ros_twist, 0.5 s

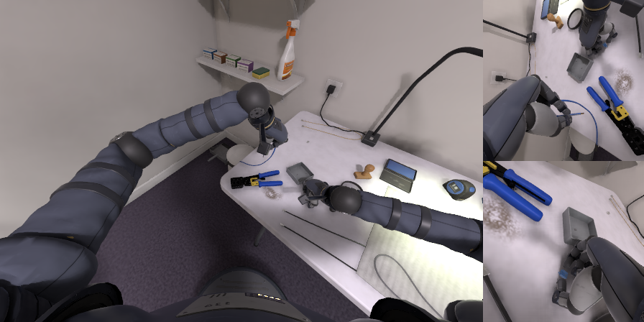R 441 -242 736, 0 0 -100, 100 7 0, 9, tips 17 29 107, 18 65 107, 6 43 74, -10 40 66, -21 39 60. L 516 -64 939, 29 24 -93, -21 96 18, 0, tips 14 -40 124, 17 -52 126, 6 -45 62, -10 -43 56, -22 -42 51. Base. Head 2 50. Camera 127 3 1323, 65 3 -76, 4 -100 0

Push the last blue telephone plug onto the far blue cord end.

right_twist: {linear: {x: 0.000, y: 0.000, z: 0.000}, angular: {x: 0.00, y: 0.00, z: 0.00}}
right_gripper: {position: 0.003}
right_thumb: {thumb_x: 0.000, thumb_y: 0.010, thumb_z: 0.000}
right_index: {index_x: 0.000, index_y: -0.008, index_z: 0.002}
right_middle: {middle_x: 0.000, middle_y: 0.000, middle_z: 0.000}
right_ring: {ring_x: 0.000, ring_y: 0.000, ring_z: 0.000}
right_little: {little_x: 0.000, little_y: 0.000, little_z: 0.000}
left_twist: {linear: {x: 0.000, y: 0.000, z: 0.000}, angular: {x: 0.00, y: 0.00, z: 0.00}}
left_gripper: {position: 0.001}
left_thumb: {thumb_x: 0.000, thumb_y: 0.000, thumb_z: 0.000}
left_index: {index_x: 0.000, index_y: 0.000, index_z: 0.000}
left_middle: {middle_x: 0.000, middle_y: 0.000, middle_z: 0.000}
left_ring: {ring_x: 0.000, ring_y: 0.000, ring_z: 0.000}
left_little: {little_x: 0.000, little_y: 0.000, little_z: 0.000}
cmd_vel: {linear: {x: 0.000, y: 0.000}, angular: {z: 0.000}}
head: {pan: 0.00, tilt: 0.00}
